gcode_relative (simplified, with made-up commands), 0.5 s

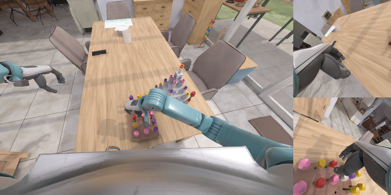R 333 58 167, 0 0 -100, 46 89 0, 38, tips 15 20 125, 21 73 125, 4 73 125. L 419 401 318, 0 0 -100, -99 10 0, 41, tips 15 -19 124, 21 -75 126, 4 -75 125. Base. Head -2 57. Camera 112 -2 672, 54 -2 -84, -4 -100 0

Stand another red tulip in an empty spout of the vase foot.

T1 G91 G1 X-3.6 Y7.4 Z-13.9 A-0.2 B0.0 C1.4 S37.8
T2 G91 G1 X0.0 Y0.0 Z0.0 A0.0 B0.0 C0.0 S41.9
